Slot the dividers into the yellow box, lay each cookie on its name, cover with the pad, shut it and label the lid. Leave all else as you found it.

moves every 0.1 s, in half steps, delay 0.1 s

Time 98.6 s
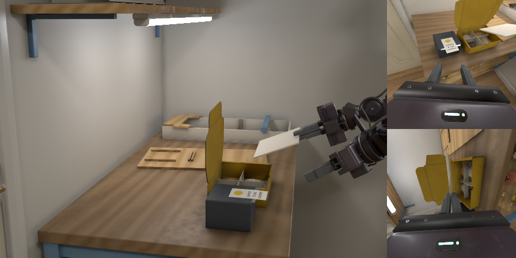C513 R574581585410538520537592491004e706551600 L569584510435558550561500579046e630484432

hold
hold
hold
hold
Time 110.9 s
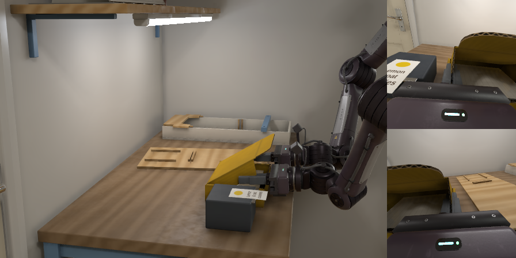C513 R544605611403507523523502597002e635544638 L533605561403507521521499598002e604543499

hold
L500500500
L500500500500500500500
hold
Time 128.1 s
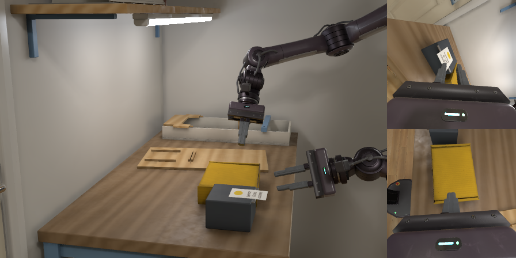C513 R537593612483578439402493518000e618514656 L553596530405527517482411541024e635539456

R492484522482498497500e452470454 L516510485550492485500
R496488511e474486475 L514508491537494488500
Re488496489 L507502496522496492500
L506500501
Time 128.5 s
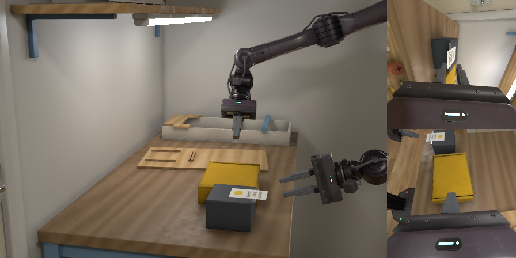C513 R535590616486571431402498517000e613510651 L555599527407530521471405509024e636536453

R507498499499500498500
hold
hold
hold
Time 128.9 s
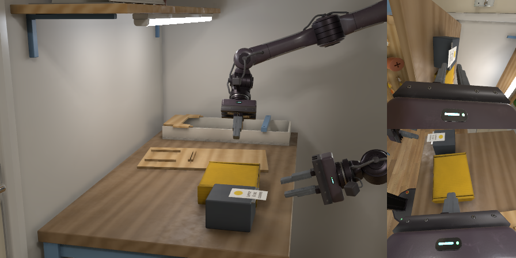C513 R535590617487571430402499517000e612509650 L556599527407531522470405507024e637536453

hold
hold
R509498498
hold
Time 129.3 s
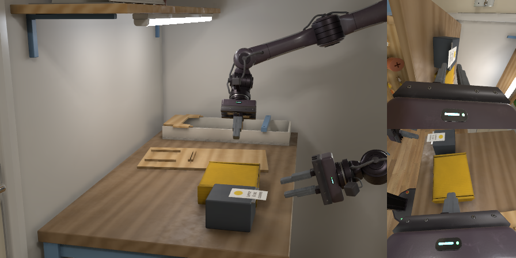C513 R535590616487571431402499517000e613510650 L556599527407531522470405507024e637536453

hold
R506496498
hold
hold
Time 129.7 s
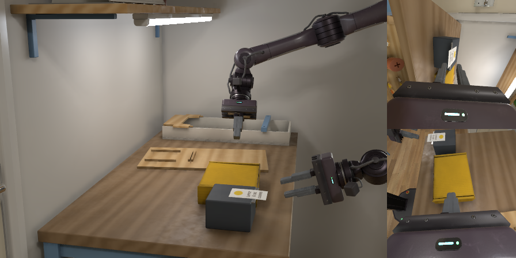C513 R535590616487571431402499517000e613510651 L556599527407531522470405507024e637536453

L487504500
L468510502
L458512506502500499500
L458512508
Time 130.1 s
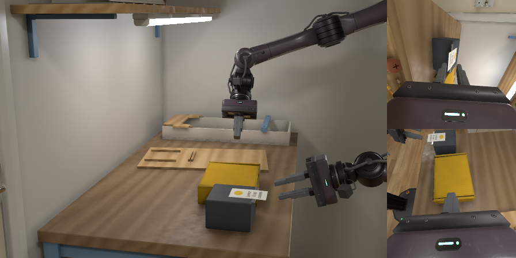C513 R535590616487571431402499517000e613510651 L550601528407531522470405507024e634538455

L464512506
L472508507
L485504504
L496500501
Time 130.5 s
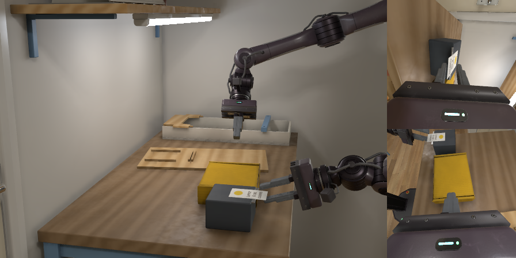C513 R535590616487571431402499517000e613510651 L543603529407531522470405507024e632539457

hold
L503498500500500500476
hold
hold
hold
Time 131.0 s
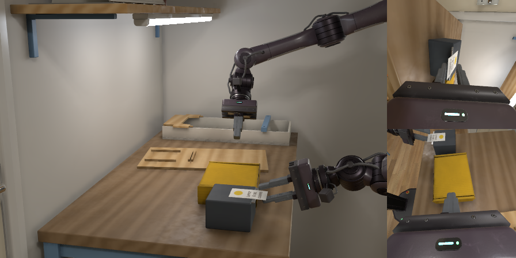C513 R535590616487571431402499517000e613510651 L543603529407531522470405507011e632539457

hold
hold
hold
hold
L507484499
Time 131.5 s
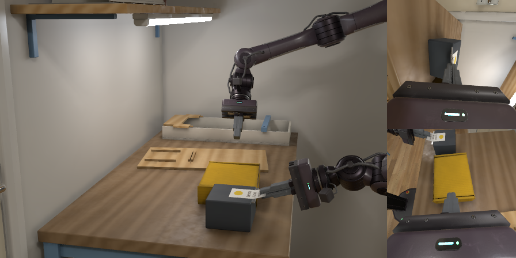C513 R535590616487571431402499517000e613510651 L543603529407531522470405507000e632539457

L516468497e495486484
L532456495e500478474
L539448494e505478475
L534454511500498500500e504488489
